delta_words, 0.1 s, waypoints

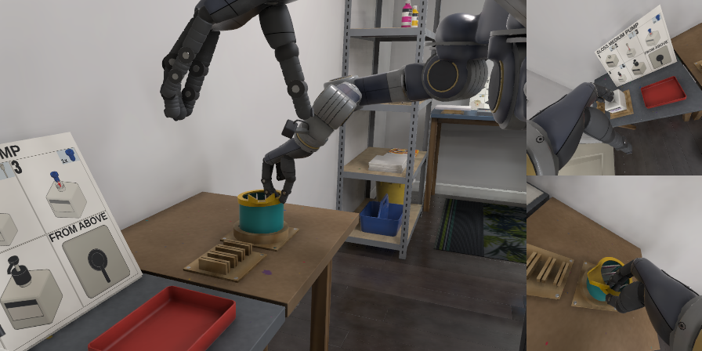R 33 292 976, -5 100 2, -75 -5 66, 11, tips 15 33 124, 24 59 126, 7 58 125, -10 42 56, -22 42 51. L -20 43 444, 0 100 0, 99 0 -14, 96, tips 15 12 123, 21 -106 124, 4 -106 125, -13 -107 122, -28 -104 102. Base. Camera 399, 0 24 97, 100 0 0

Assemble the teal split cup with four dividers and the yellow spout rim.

R left 3 up 12 away 3 open 42t500475500i500526499m500525500r500499505l500498505 L right 1 tipaway 0 B500500500
